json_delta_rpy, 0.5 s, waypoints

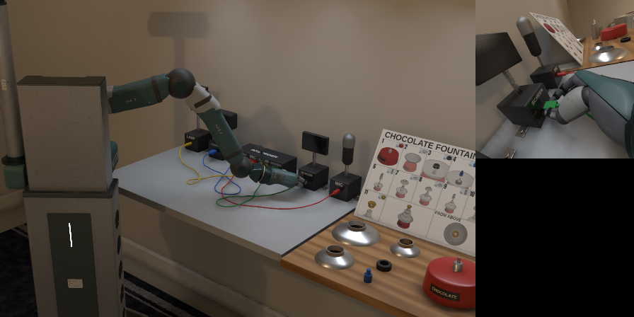R 181 -735 35, 64 -61 -47, -68 -74 3, 6, tips 14 32 124, 17 60 125, 7 45 63. Base. Camera -1898 -507 946, 93 0 -37, 0 -100 1

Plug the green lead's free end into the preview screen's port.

{"arm": {"position": {"x": -4.0, "y": 0.0, "z": 0.0}, "rotation": {"roll": -0.6, "pitch": 0.5, "yaw": 0.0}, "grip": 0.00, "thumb": {"thumb_x": 3.4, "thumb_y": 23.0, "thumb_z": -8.0}, "index": {"index_x": 3.9, "index_y": -24.0, "index_z": -10.0}, "middle": {"middle_x": -0.1, "middle_y": 0.1, "middle_z": 1.3}}, "base": {"forward": -0.2, "left": 0.0, "turn_left": 0.0}}
